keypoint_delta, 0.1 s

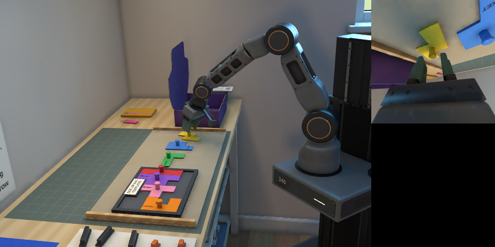R -16 572 1506, -32 91 27, -65 0 -76, 33. Base. Camera 1451, -2 35 94, 100 6 0

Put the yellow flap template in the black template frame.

R496513504499499500499499500 B500500500
